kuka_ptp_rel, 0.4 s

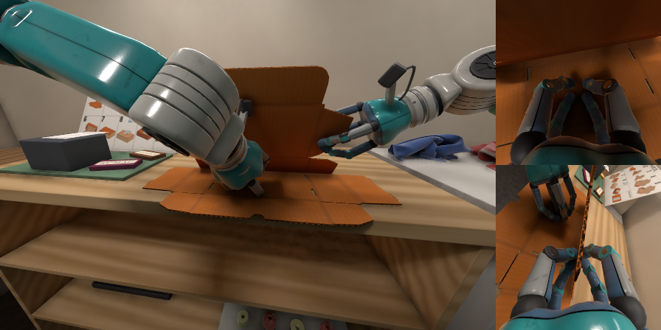R joints 47 53 -36 105 -78 49 -123, 503 -111 93, 21 87 -45, 96 -26 -4, 2, tips 0 -8 120, 10 0 119, 0 7 121, -10 0 119. L joints 91 35 -95 121 -153 78 62, 479 29 22, 75 -20 -63, 24 -80 55, 20, tips 0 17 123, 17 0 123, 0 -16 123, -16 0 123. Torso joints 328. Base. Camera 170 8 159, 94 8 -33, 9 -100 0

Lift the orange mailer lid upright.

R: PTP_REL {A1 0.14, A2 -0.08, A3 0.02, A4 -0.32, A5 0.08, A6 0.06, A7 0.64}
R: GRIP(0.0)
R: SET_thumb({thumb_x 0.0, thumb_y 1.6, thumb_z -0.5})
R: SET_index({index_x -3.6, index_y -2.0, index_z -2.2})
R: SET_middle({middle_x 0.0, middle_y 1.3, middle_z 1.6})
R: SET_ring({ring_x 1.6, ring_y -2.0, ring_z -0.8})
L: PTP_REL {A1 0.00, A2 0.00, A3 0.00, A4 -0.16, A5 0.07, A6 -0.17, A7 -0.08}
L: GRIP(36.2)
